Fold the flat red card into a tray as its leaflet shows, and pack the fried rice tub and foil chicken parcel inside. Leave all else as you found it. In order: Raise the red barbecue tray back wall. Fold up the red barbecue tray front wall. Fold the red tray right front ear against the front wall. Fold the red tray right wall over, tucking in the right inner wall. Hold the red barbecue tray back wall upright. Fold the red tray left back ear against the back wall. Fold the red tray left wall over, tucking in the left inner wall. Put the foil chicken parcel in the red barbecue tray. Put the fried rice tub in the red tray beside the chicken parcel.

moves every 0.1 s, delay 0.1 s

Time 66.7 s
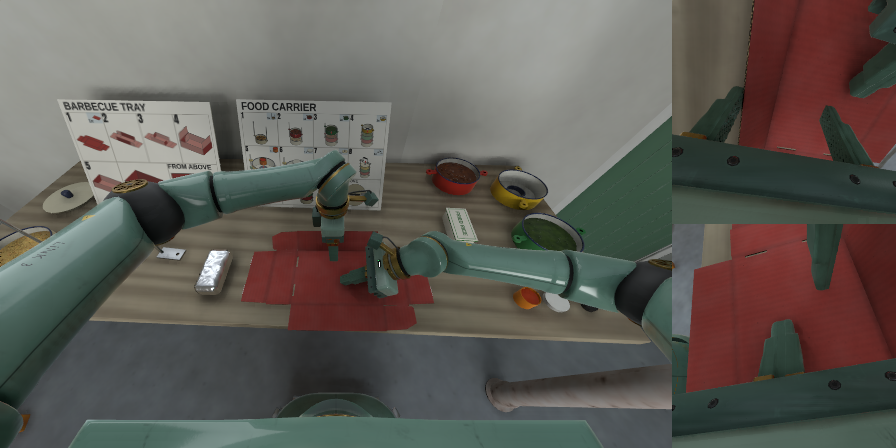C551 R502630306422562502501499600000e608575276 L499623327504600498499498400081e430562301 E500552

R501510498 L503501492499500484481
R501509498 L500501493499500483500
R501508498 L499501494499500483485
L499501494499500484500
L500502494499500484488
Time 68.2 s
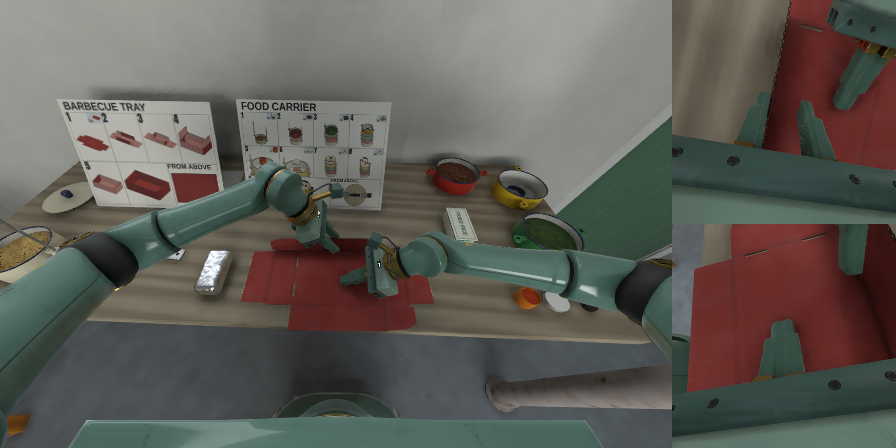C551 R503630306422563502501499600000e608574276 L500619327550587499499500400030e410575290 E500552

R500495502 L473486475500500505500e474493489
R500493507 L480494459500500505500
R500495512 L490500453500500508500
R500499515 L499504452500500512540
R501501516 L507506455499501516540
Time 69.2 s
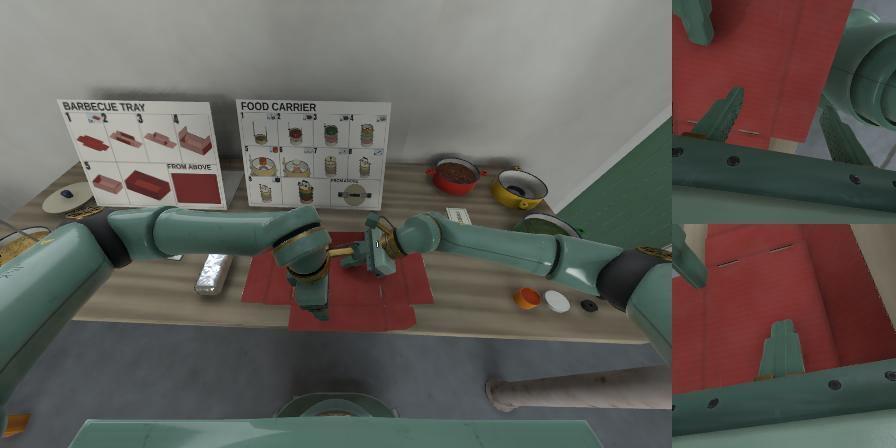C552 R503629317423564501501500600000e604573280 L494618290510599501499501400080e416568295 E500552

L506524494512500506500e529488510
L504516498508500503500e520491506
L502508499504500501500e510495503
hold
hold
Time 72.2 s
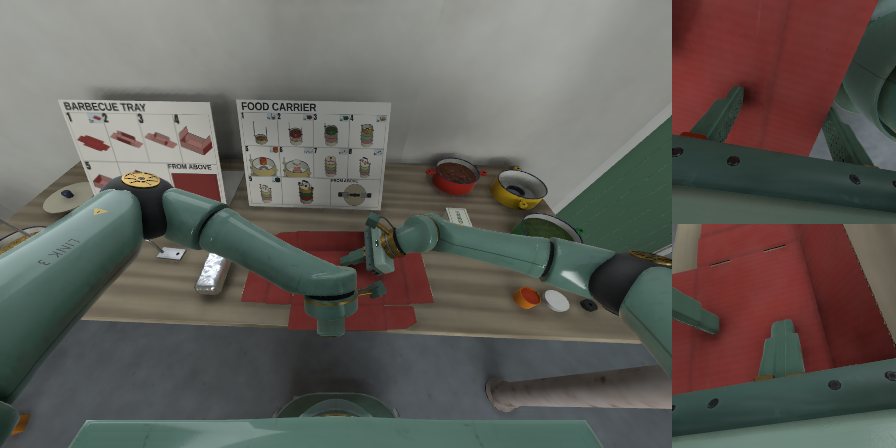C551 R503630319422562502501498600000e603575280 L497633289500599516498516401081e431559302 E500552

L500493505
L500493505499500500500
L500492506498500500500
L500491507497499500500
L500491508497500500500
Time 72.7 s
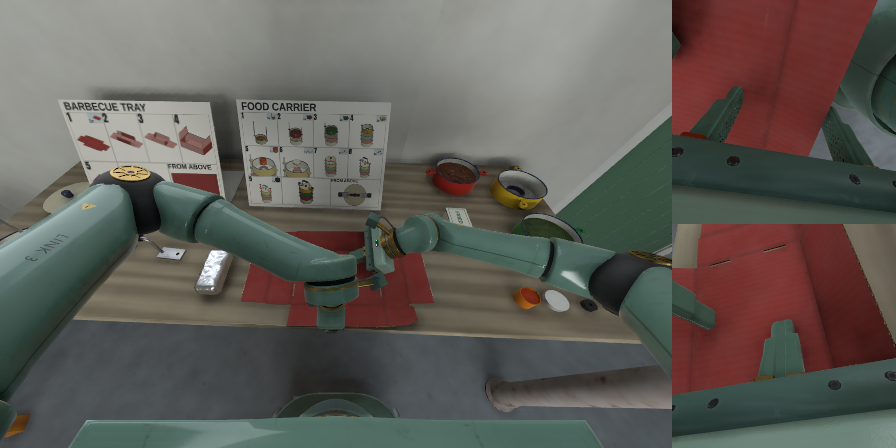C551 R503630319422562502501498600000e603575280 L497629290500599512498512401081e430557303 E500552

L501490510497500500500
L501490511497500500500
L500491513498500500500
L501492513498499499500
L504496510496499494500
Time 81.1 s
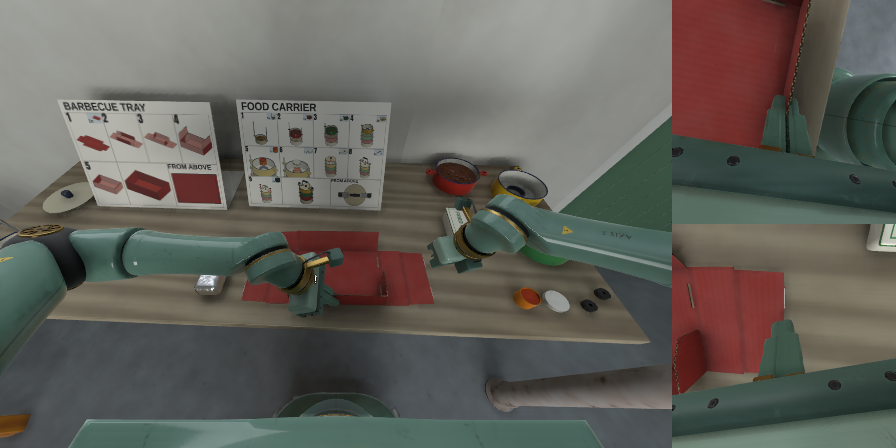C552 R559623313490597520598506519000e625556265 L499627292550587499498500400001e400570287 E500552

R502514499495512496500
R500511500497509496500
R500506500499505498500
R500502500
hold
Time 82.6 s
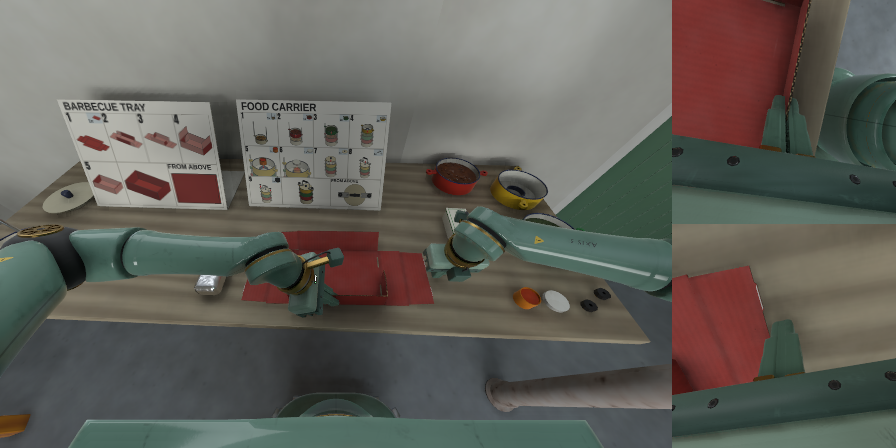C552 R561631311500599515600500499000e622560268 L499627292550587499498500400001e400570287 E500552

R500505499
R500504500
R500504500
R500500500 L500500500
hold
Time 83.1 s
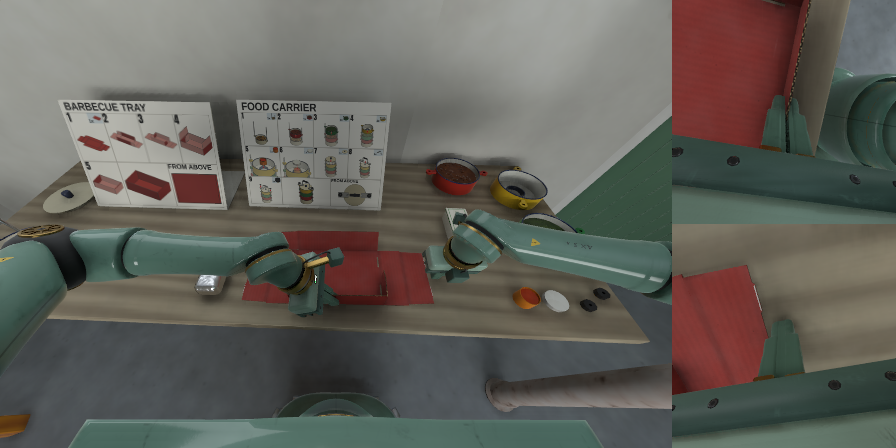C551 R561633311500599515600500499000e622561268 L499627293550587499498500400001e400570287 E500552

hold
hold
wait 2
R498500500499501500500
R496500500
R494500500
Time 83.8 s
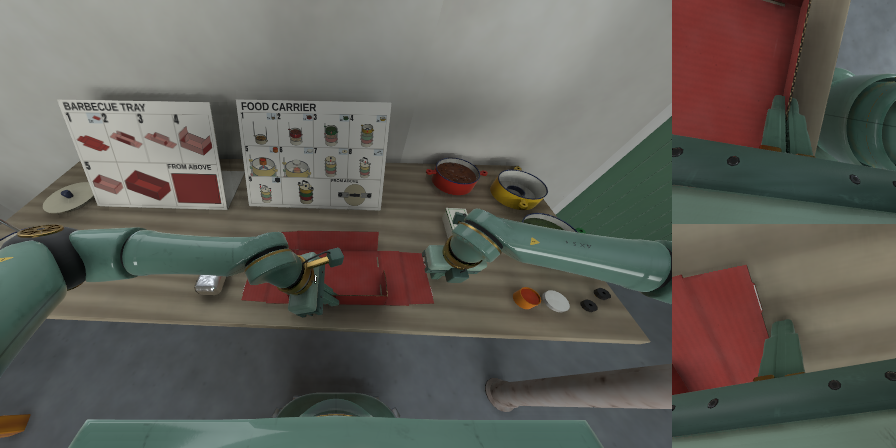C552 R561633311500599513600500498000e622561268 L499627292550587499498500400001e400570287 E500552

R494500500
hold
hold
hold
R498500500
hold
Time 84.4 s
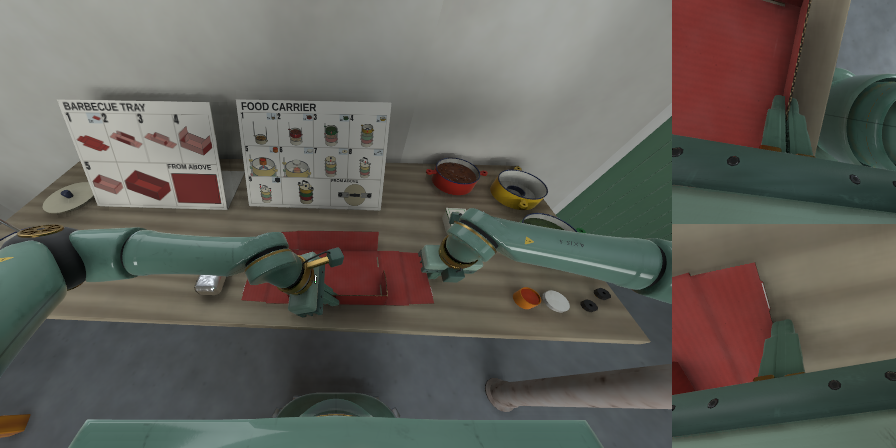C552 R559633311500599513600500498000e621562269 L499627292550587499498500400001e400570287 E500552

hold
hold
R498500499500500500500
R497500499
hold
hold
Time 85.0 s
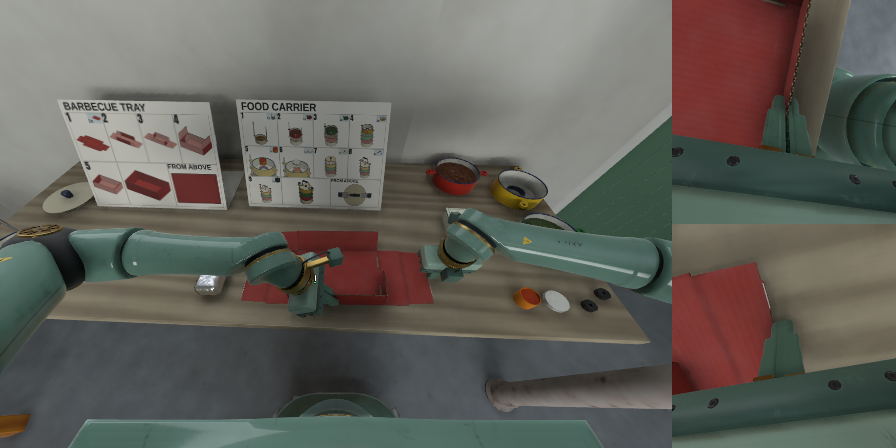C552 R559633311501599514600500498000e620562270 L499627292550587499498500400001e400570287 E500552

hold
R497500499
hold
R497498499
R497497499500500503500
R497495499500500506500
R497492499500500509500
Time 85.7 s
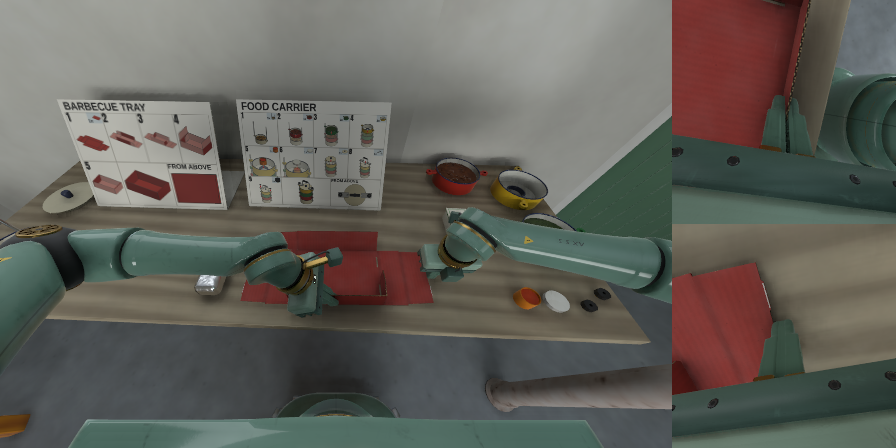C552 R558632311499599514600501497000e620562270 L499627292550587499498500400001e400570287 E500552

R495489499500499510500
R493486499500499510500
R492486499500500508500
R491487499500500506500
R491489499500500504500
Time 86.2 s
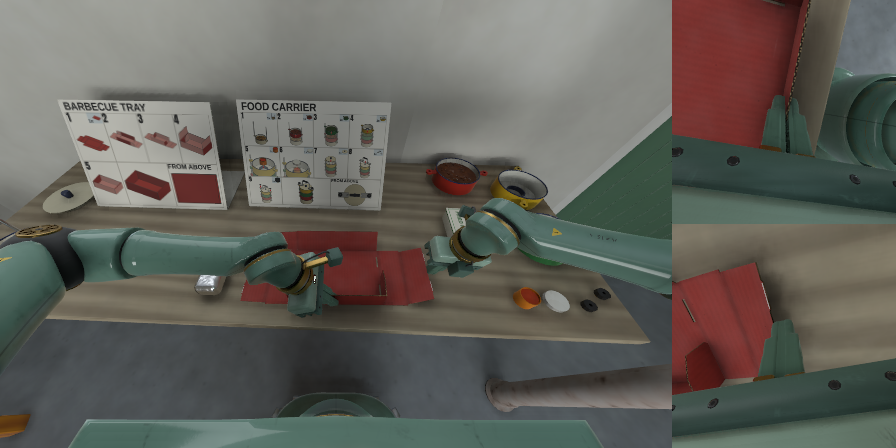C552 R556626311484598514599516498000e624560264 L499627292550587499498500400001e400570287 E500552

R493492499
R500501499500500498500
R508511499500500495500
R510516499500500492500
R509515499500500491500
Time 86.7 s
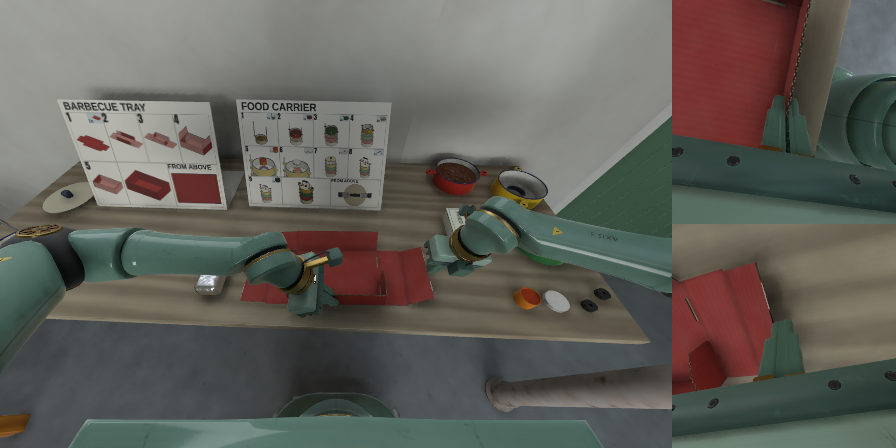C552 R557626311487598514599513498000e624559265 L499627292550587499498500400001e400570287 E500552

R508511499499500492500
R507508500499500493500
R504507500500500495500
R499506500500500497500
R495504499
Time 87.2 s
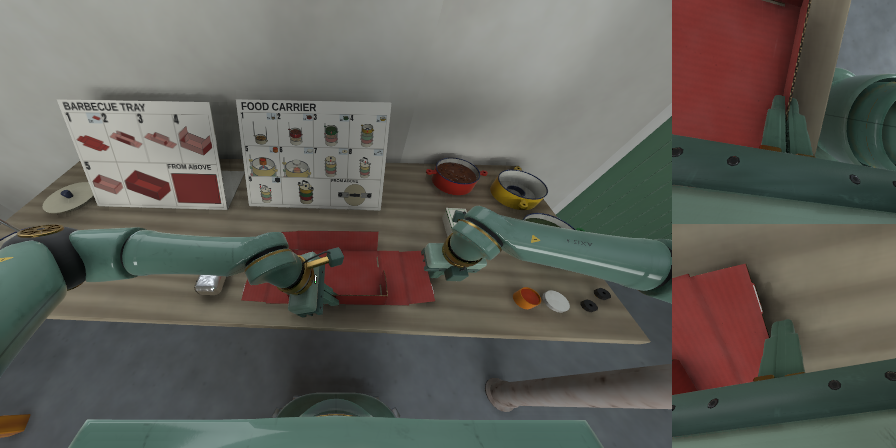C552 R560632311500599513600501498000e622561268 L499627292550587499498500400001e400570287 E500552

R493501500
R495499500
R497497500
R497493499
R496488499
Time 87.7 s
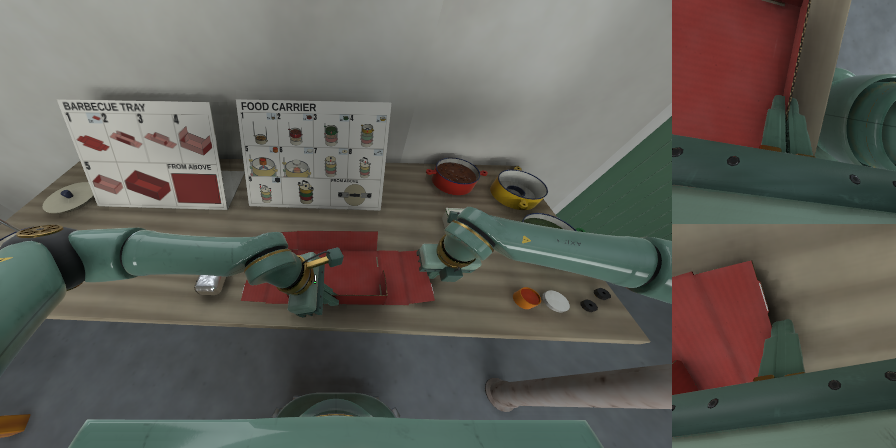C552 R558632311501599513600500498000e620562270 L499627292550587499498500400001e400570287 E500552

R494482500
R493478500
R489477500500500504500
R486478500500500508500
R484481500500500513500
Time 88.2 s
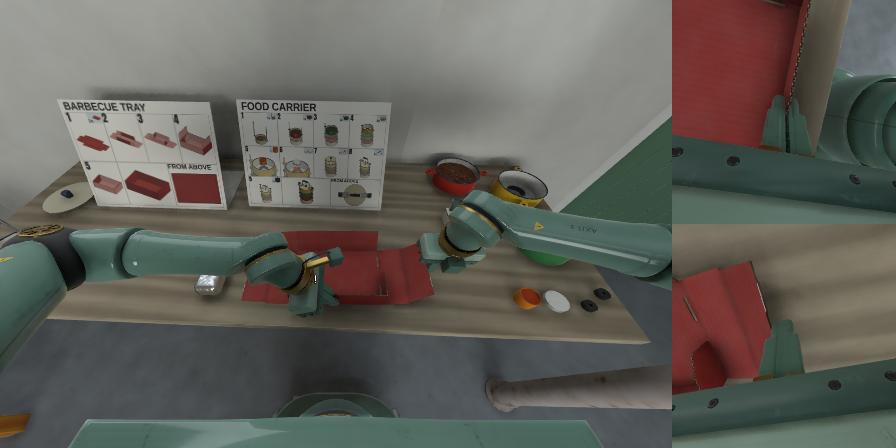C552 R554621311497599513600504498000e620559272 L499627293550587500498500400001e400570287 E500552

R483485500501500517500
R486489500501500519500
R490494500500500519514
R492498500500500519500
R492500500501500519518
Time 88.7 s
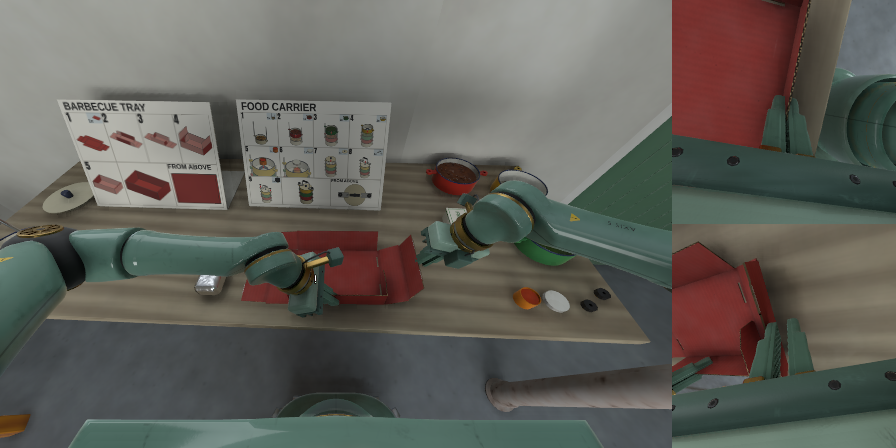C552 R547615311466593513594534498014e625559264 L499627293550587500498500400001e400570287 E500552

R492503500501500519500
R491505500501500519512
R490507500501500519500e504505487
R489508500501500517511
R486506500500500511500
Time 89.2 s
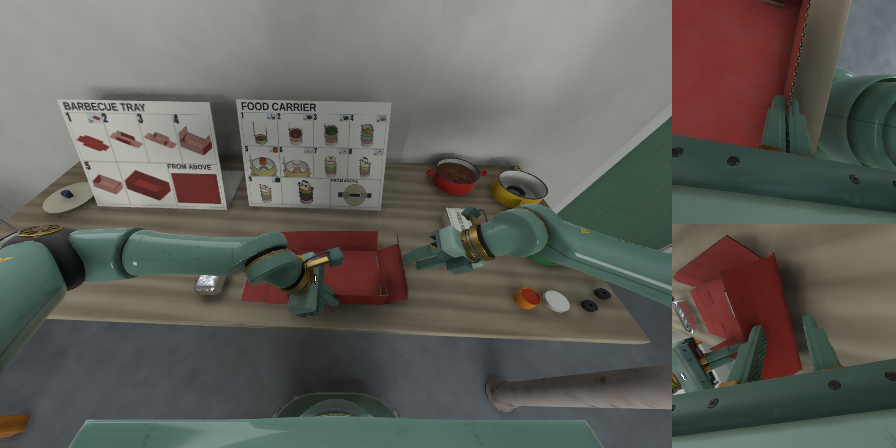C552 R542618311436576514576565499050e628562255 L499627293550587500498500400001e400570287 E500552

R482504500500500505500
R480502500
R480501500
R480499499500500500500
R481498499
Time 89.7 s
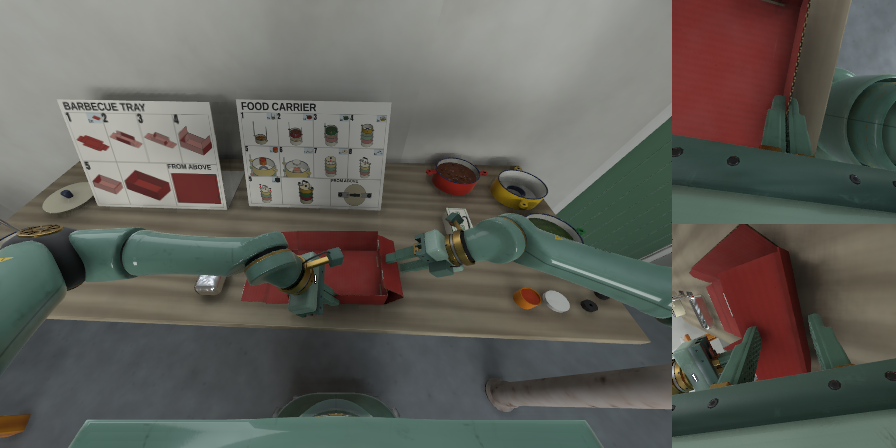C552 R532619311430570515571570499050e625567257 L499627293550587500498500400001e400570287 E500552

R482498499
R483498500
R490499500
hold
hold
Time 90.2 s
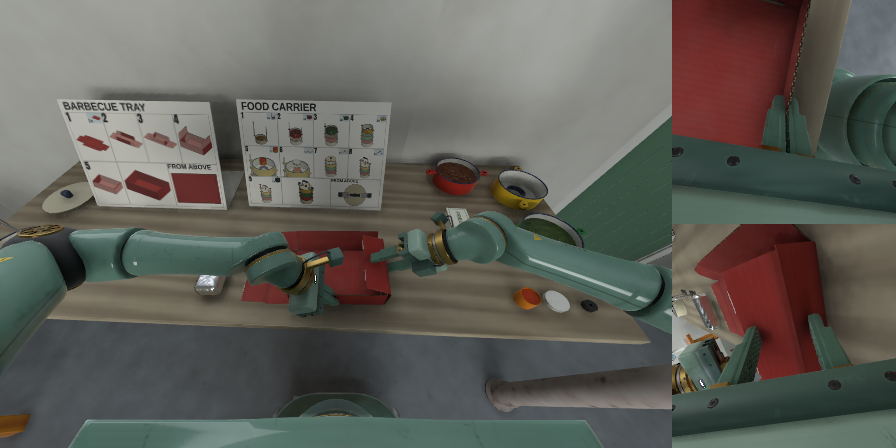C552 R524618311430570515571571498050e621571262 L499627292550587500498500400001e400570287 E500552

hold
hold
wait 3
R497502499500500493500
R495503499500500485497
R496503500499500482500
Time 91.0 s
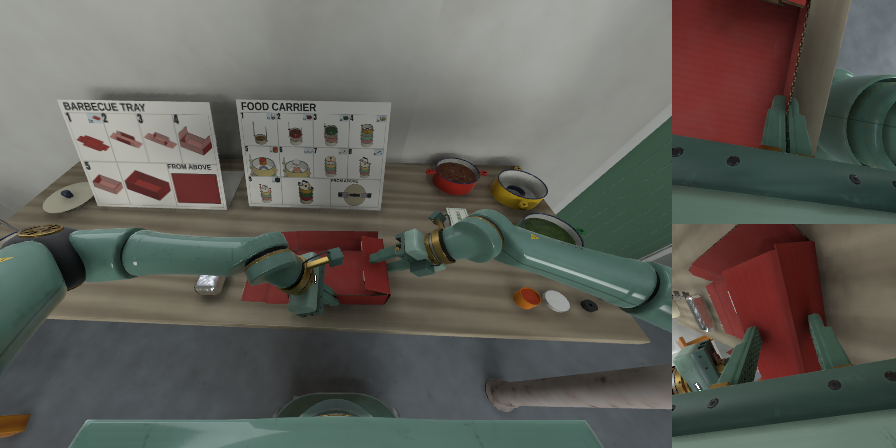C552 R524619311435575515576565499050e620571263 L499627293550587499498500400001e400570287 E500552

R498503500499500482497
R499505500500500483500
R499506500500500483500
R500507500500500482500
R500508500500500482495
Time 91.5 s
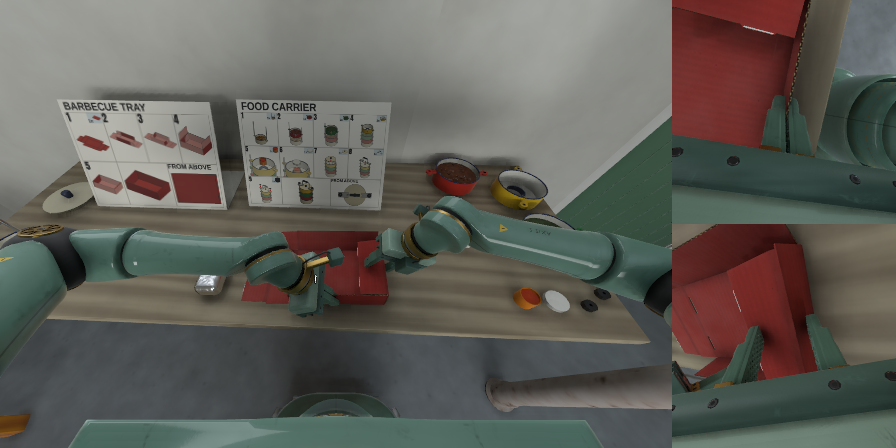C552 R523622311463592514593538498046e612569276 L499627293550587499498500400001e400570287 E500552

R501508500499500482500
R502508499499500483494
R504507499500500485500
R504507500500500487492
R505505500500500490500
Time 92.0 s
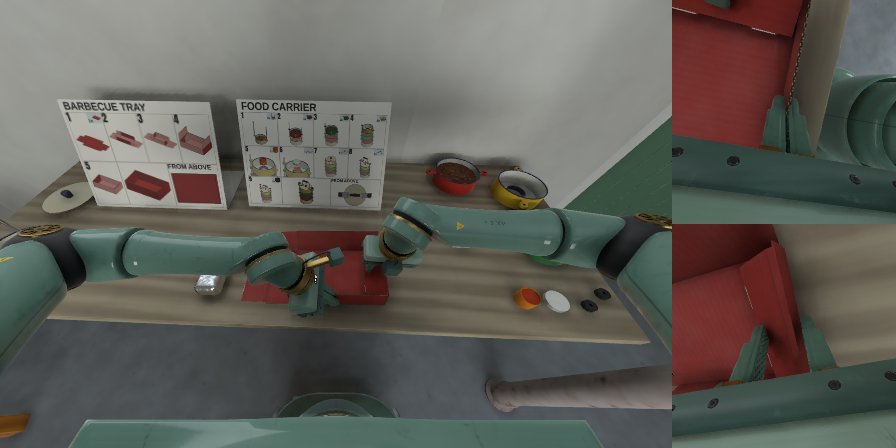C552 R524626311492599514600508498027e600565288 L499627293550587499498500400001e400570287 E500552

R504502500500500494493
R505500499500500497500
R505499499500500499480
R504498500
R502498500
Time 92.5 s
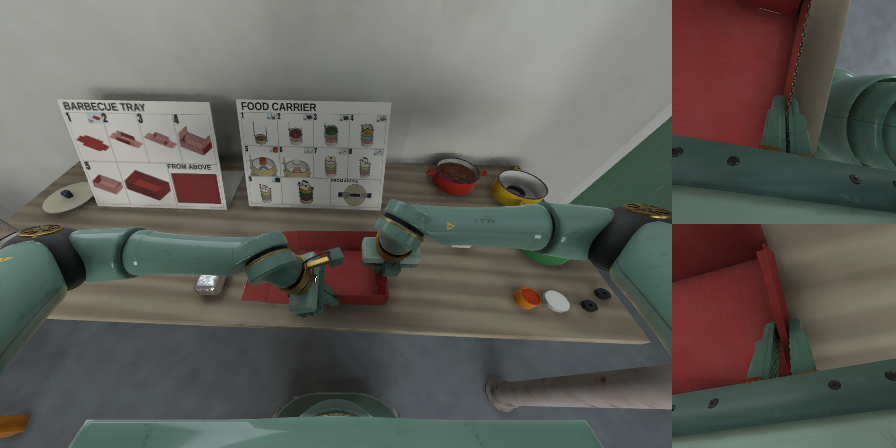C552 R527627312500599514600501498006e597563291 L499627293550587499498500400001e400570287 E500552

hold
R499498500500500499500
hold
hold
hold
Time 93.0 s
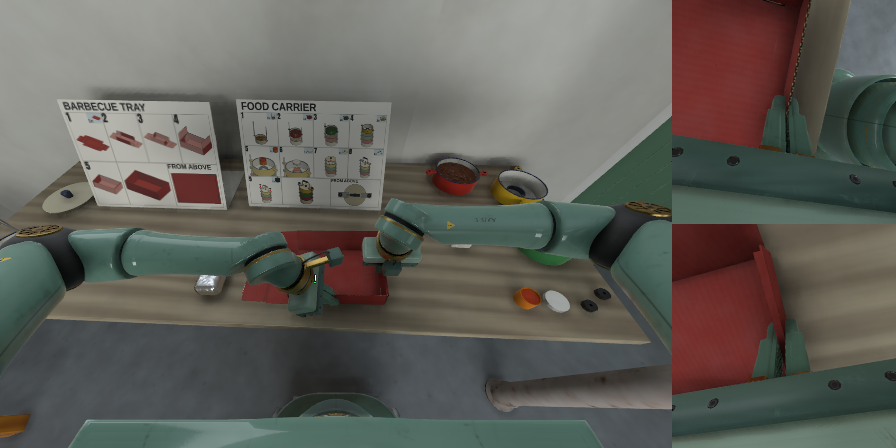C552 R527626312501599514600499499005e597562291 L499627293550587499498500400001e400570287 E500552

R500499499500501500508
hold
R500500499
R500502500
R500504500
R500504500
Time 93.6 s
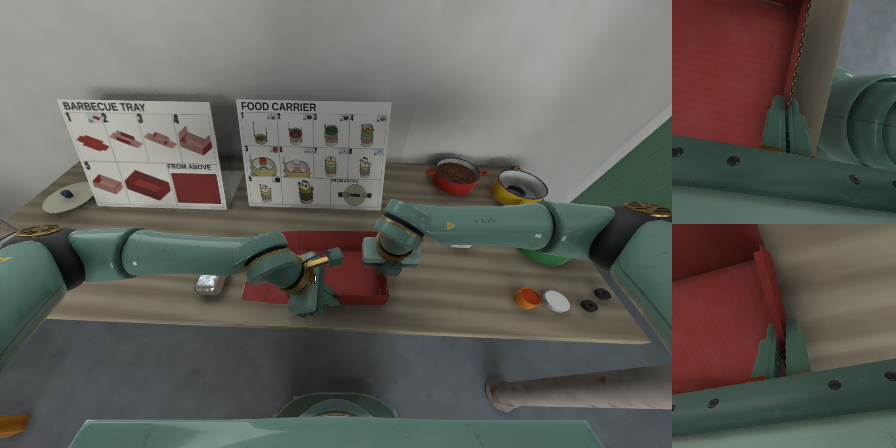C552 R527627311501599514600499498006e597562291 L499627293550587499498500400001e400570287 E500552

R500506500
R500507500500500500508
hold
hold
hold
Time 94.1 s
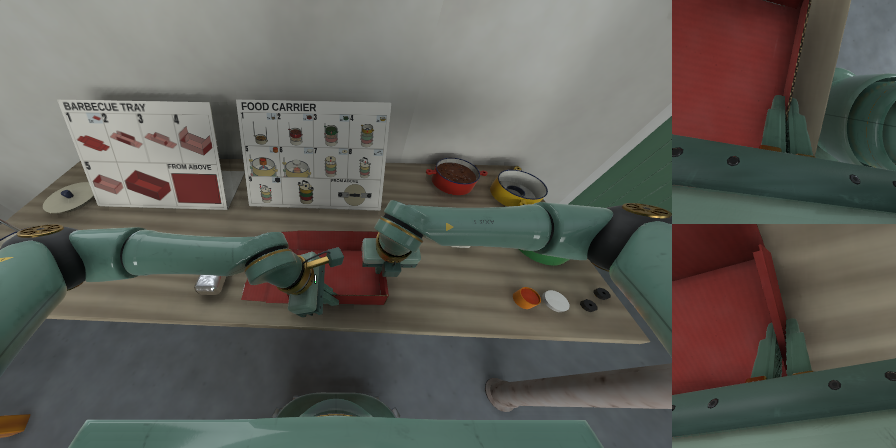C551 R527628312501599514600499499007e597563291 L499627293550587499498500400001e400570287 E500552

hold
hold
hold
R500500500500500500500
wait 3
R500500500500500500524
hold
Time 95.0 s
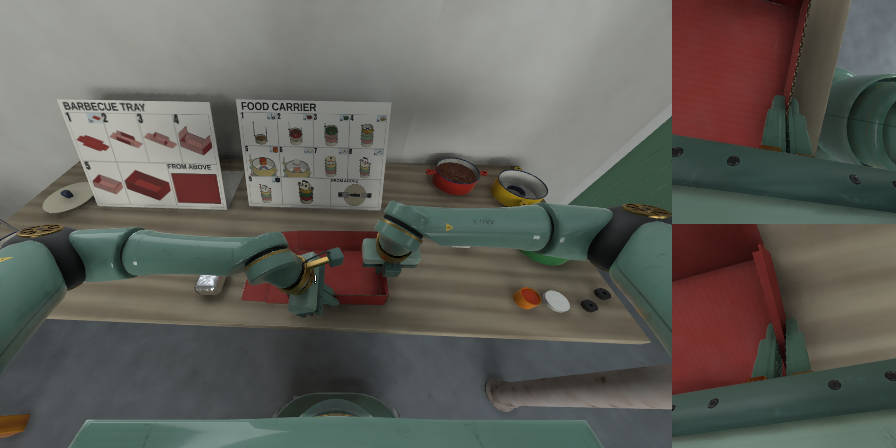C552 R527628312501599514600499499006e597563291 L499627292550587499498500400001e400570287 E500552

hold
hold
R500495499
R500485499500498501500
R499476500501495502500
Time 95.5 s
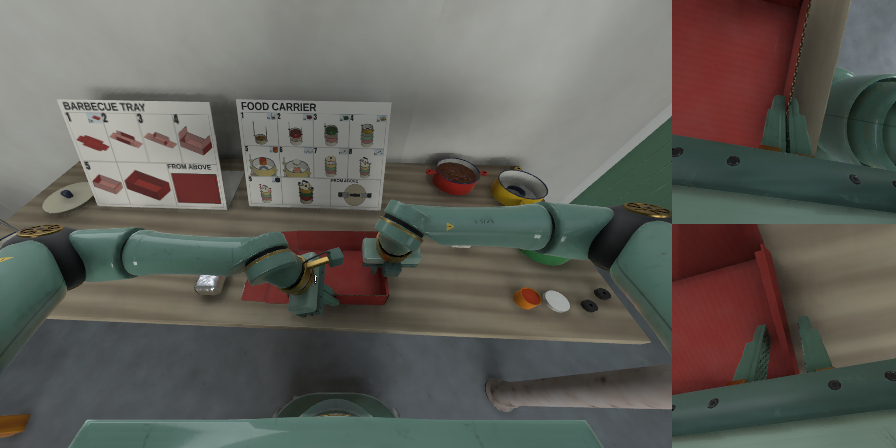C552 R527626311501599514600500499030e597563291 L499627292550587499498500400001e400570287 E500552

R496473503501491502500
R495476506502488502500
R494486506503485503500
R494494506503482503500
R494497506504482503500
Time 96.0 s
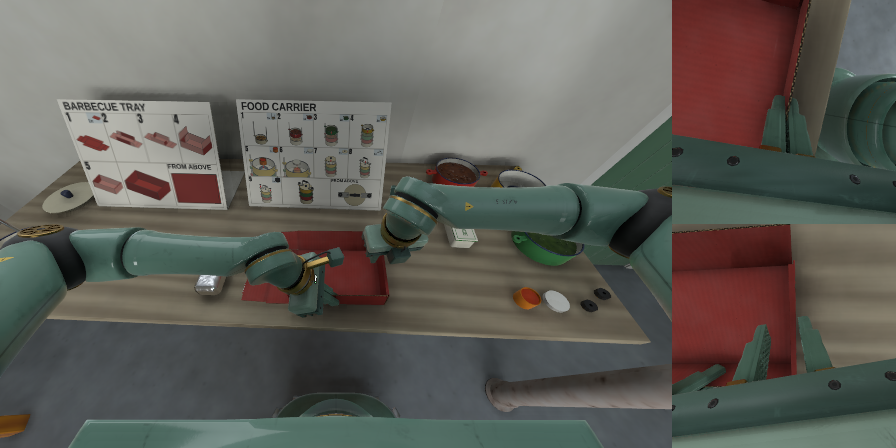C552 R524615314493598517598504521030e599556291 L499627292550587499498500400001e400570287 E500552

R493498507504482504540
R493498507503482504540
R493498508503482504540
R492499508504482504521
R492499507504482504500
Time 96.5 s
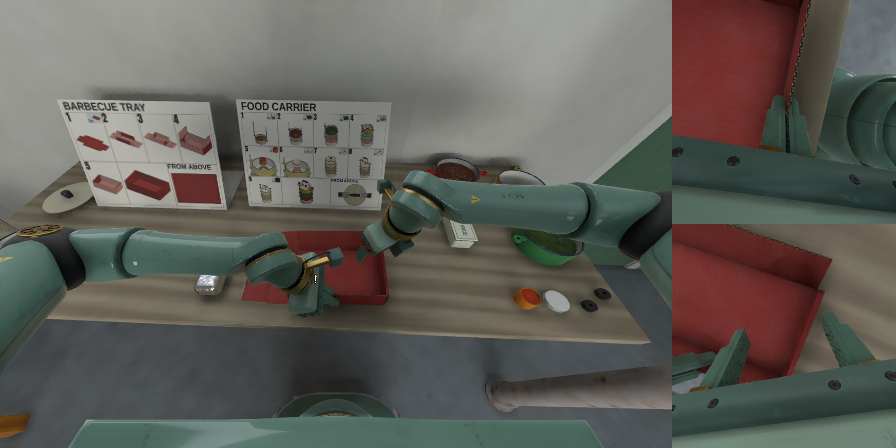C552 R521614318480596519584507553089e601556290 L499627292550587499498500400001e400570287 E500552

R493498507504483504500
R493498508504483504500
R493499508504482503500
R493499507503482503500
R492498507503482504500
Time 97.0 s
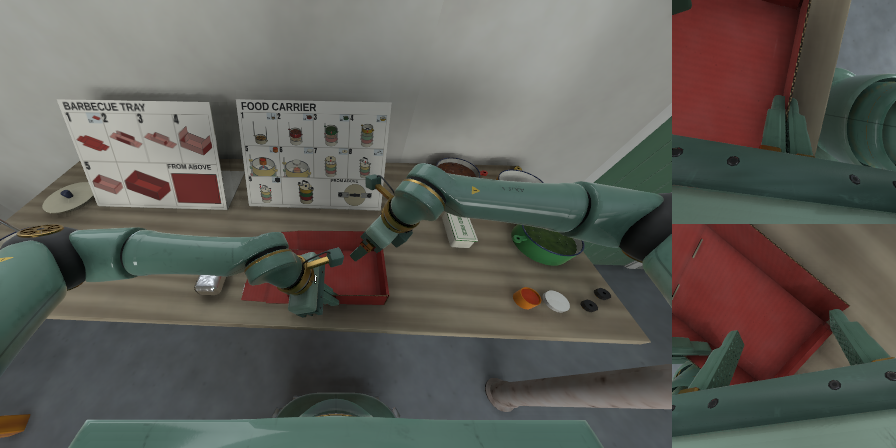C552 R517614322468593516561507579090e602556289 L499627292550587499498500400001e400570287 E500552

R492498507504483504500
R493498508504483504500
R493499508504482504500
R492499507504482504500
R492499506503482503500
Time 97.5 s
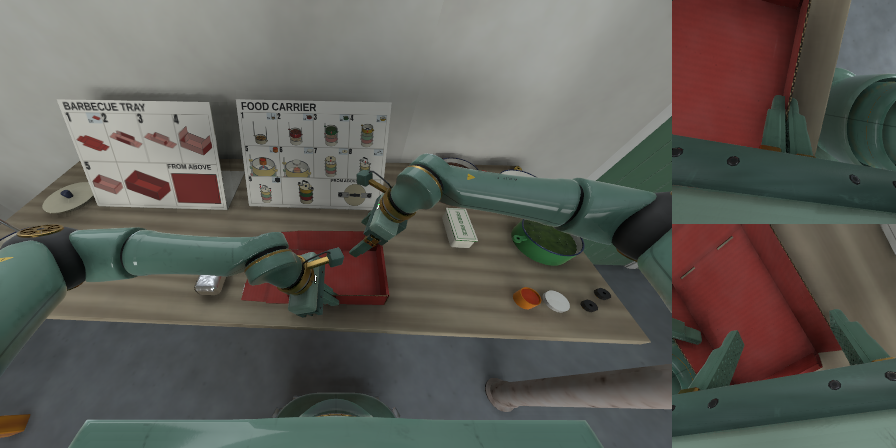C552 R512613326457590510531504595090e601556290 L499627292550587499498500400001e400570287 E500552

R493500506503482503500
R492505506503484503500
R486516505503489503500
R482524504502494502500
R482527502
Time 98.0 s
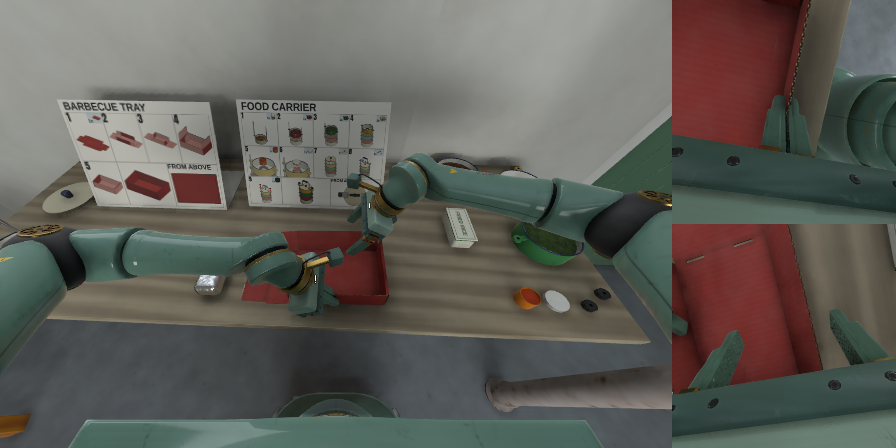C552 R506618330450587501503500600090e596559292 L499627292550587499498500400001e400570287 E500552

R487523500500499500465
R494514498
R498506497501500500460
R500502496501501500470
hold
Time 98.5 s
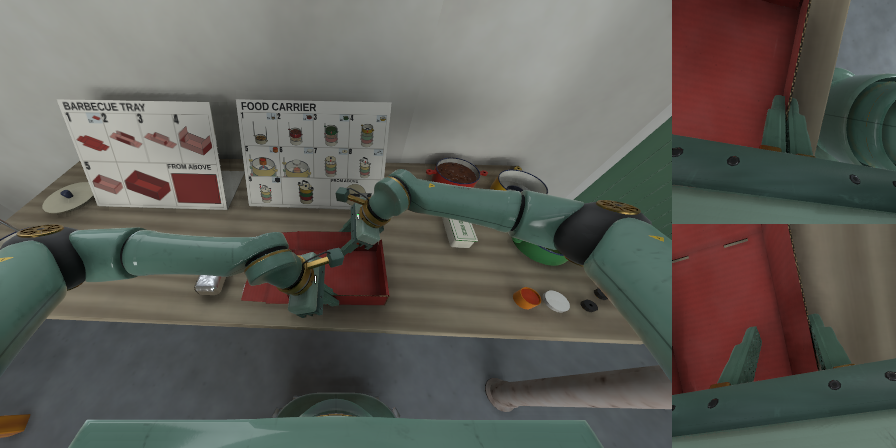C552 R502626330450587502502499600036e590564293 L499627292550587499498500400001e400570287 E500552

hold
R500501498
R500501498499500500481
hold
R500500499500500500500
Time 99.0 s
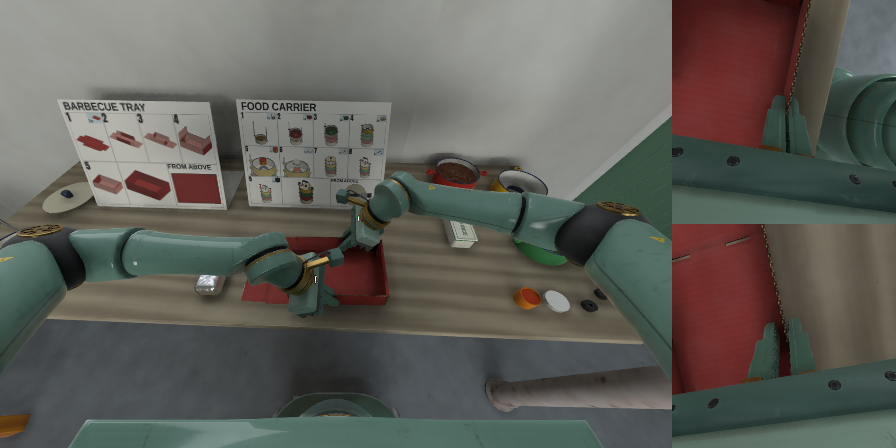C552 R502627329450587501502500600012e591565293 L499627292550587499498500400001e400570287 E500552

hold
R500499499500500500488
hold
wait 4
L500500500500500500524
hold
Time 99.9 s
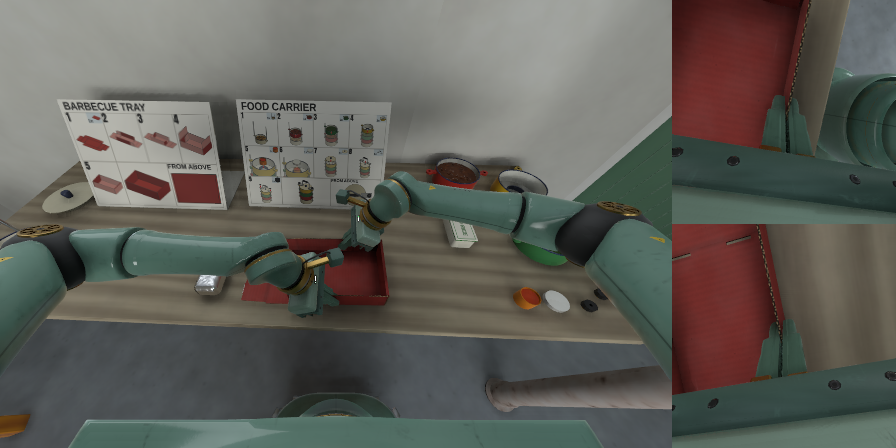C552 R502627329450587501502500600001e591565293 L499627292550587499498500400001e400570287 E500552

hold
hold
L499495499
L497484499500500498500
L493474502500500497500
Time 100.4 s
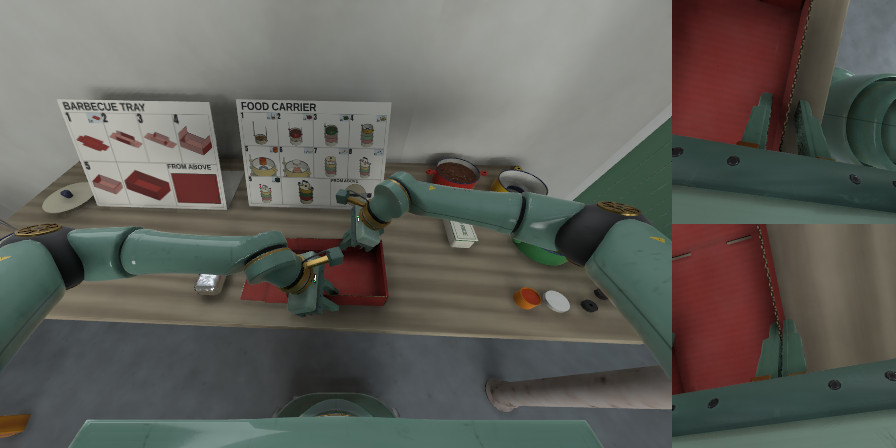C552 R502627329450587501502500600001e591565293 L499626292550587499498500400025e400569287 E500552

L487468509500500495500
L481471517500500494475
L476484527500500495500
L472495534500500495500
R500500500 L471500537500500495500
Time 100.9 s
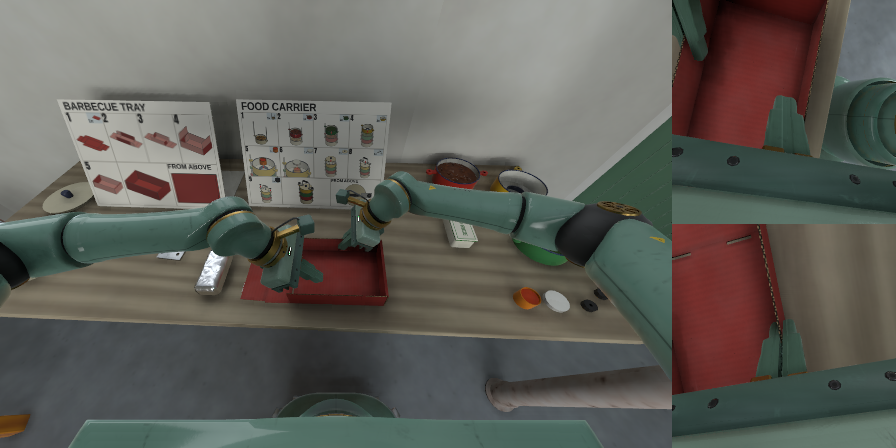C552 R502627329450587501502500600001e591565293 L489614302557582499498500400000e389562283 E500552

L471500537500500495500
L472500536500499495500
L472500536500499495500
L472500536500500495500
L473503535500500496500
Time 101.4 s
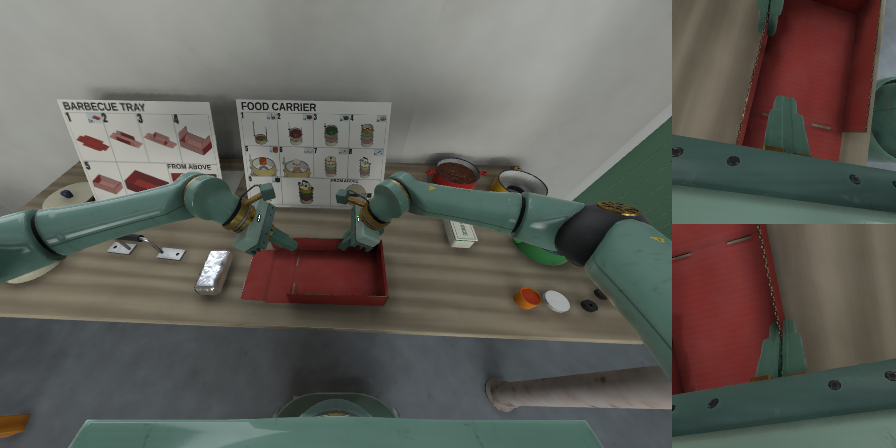C552 R502627329450587501502500600001e591565293 L474614322565576499499500400000e383560277 E500552

L475510532500500496500
L480518524500500497500
L489526513
L496526498501500500500
L498515483
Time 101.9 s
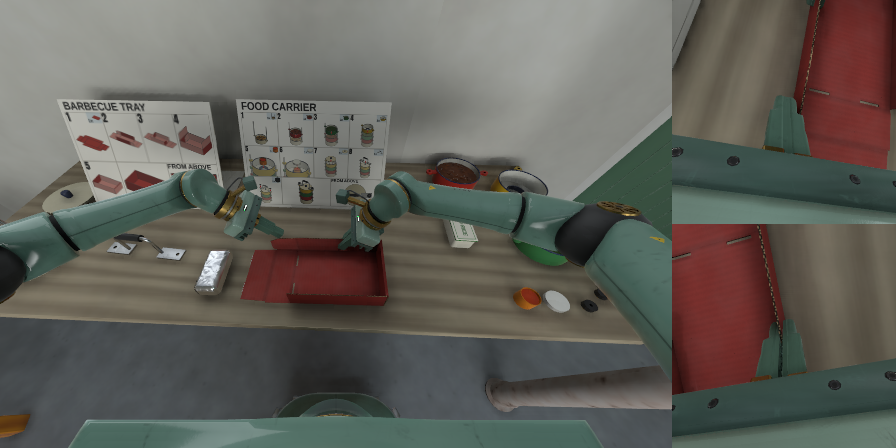C552 R502627329450587501502500600001e591565293 L464623334570572498498499400000e385564278 E500552

L499504473
L506500468
L515499470
L524499477
L528499486
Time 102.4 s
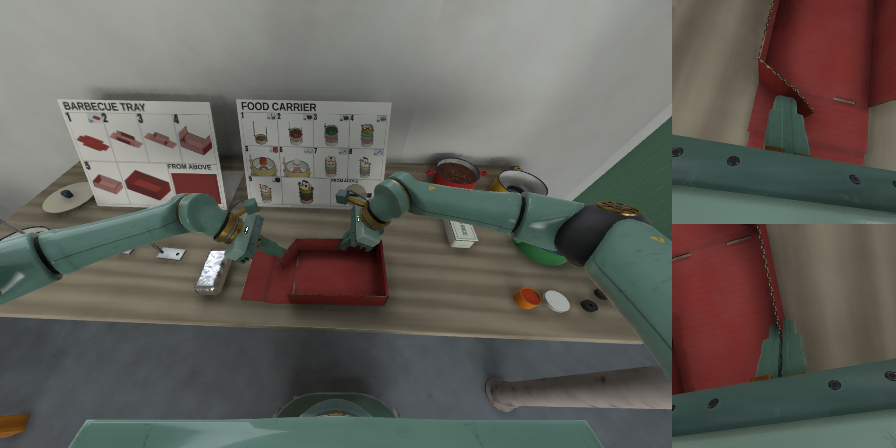C552 R502627329450587501502500600001e591565293 L468625321569572499499500400000e380565271 E500552

L530500495
L528499503
L524499510
L519499514
L513499515
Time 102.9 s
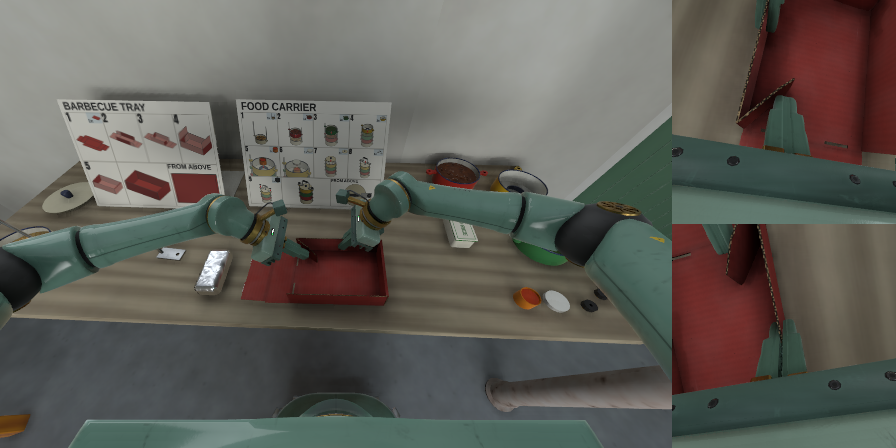C552 R502627329450587501502500600001e591565293 L482625321569572498498499400000e387568278 E500552

L508499513
L504499509
L502500505
hold
hold
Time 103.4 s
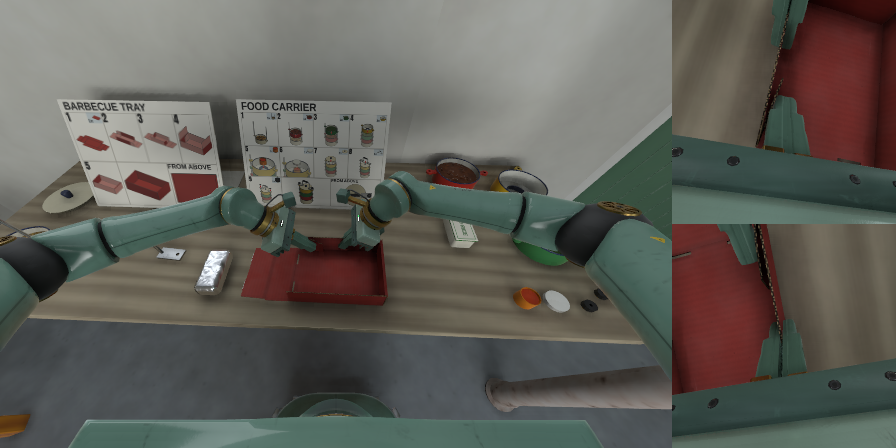C552 R502627329450587502503500600001e591565293 L485625326569572498498499400000e392569282 E500552

L497499496499495501500e494495498
L493499490497490503500
L489500486496486505500
L487500485495484505500
L484499487495484505500
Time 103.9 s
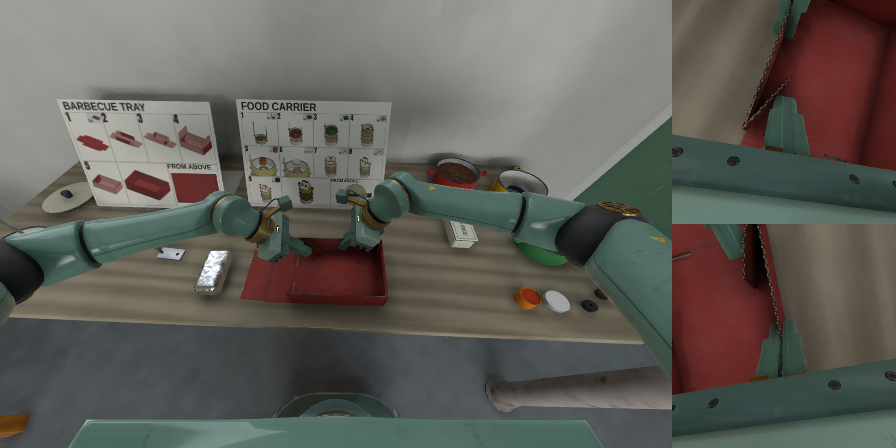C552 R502627329450587501502500600001e591565293 L482625322565576506515495401000e388566280 E500552

L482499490495484505500
L481499492495484505500
L480499492494484505500
L480498492494484506500
L481498492495484506500
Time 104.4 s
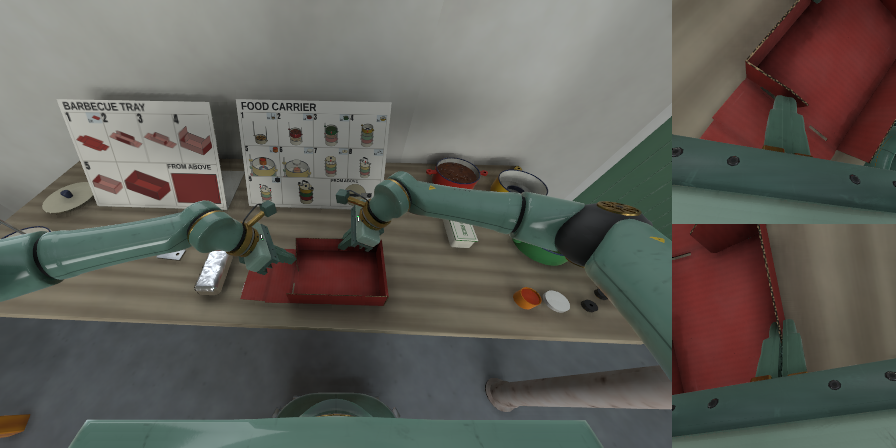C552 R502627329450587501502500600001e591565293 L472624317554583516545489411000e381563273 E500552

L480497493495484506500
L480498493494484505500
L480498494495484505500
L480499495495484506500
L480499497494484506500
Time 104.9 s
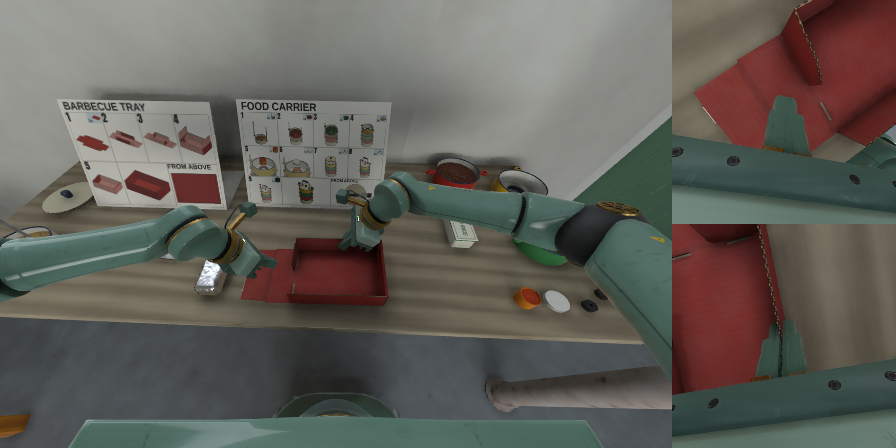C552 R502627329450587501502500600001e591565293 L460623314539589522571487430000e376561268 E500552

L479499499494484506500
L479499499495483506500
L479499499495484505500
L479500500495484505500
L479500500495484506500
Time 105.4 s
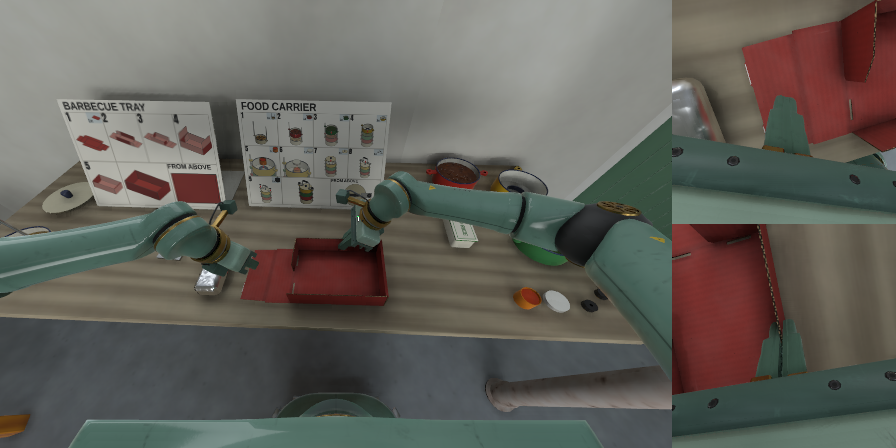C552 R502627329450587501502500600001e591565293 L449623313523595522590489457000e374558266 E500552

L480501500495484506500
L483503500495484506500e502496505
L489509500495484506500
L494514500495484505500
L497514499495487504500
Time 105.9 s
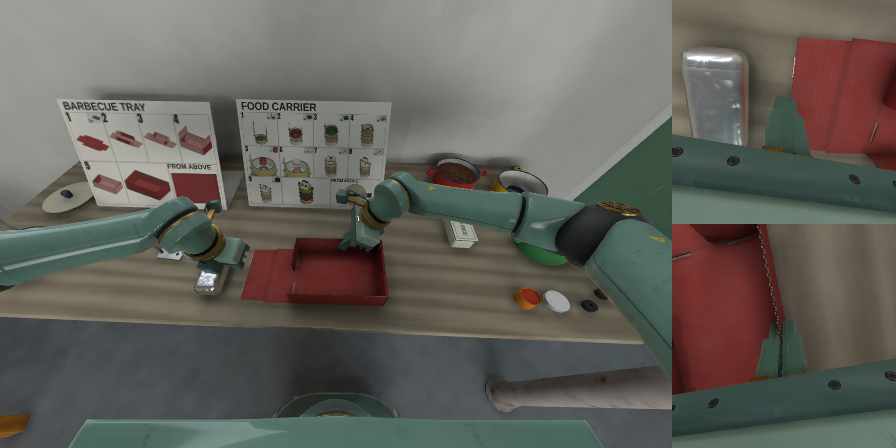C552 R502627329450587501502500600001e591565293 L440626314506598518599496487000e375557268 E500552

L499511499497491504500
L501506499499496502500
hold
L500499500500500500500
hold
L500500500
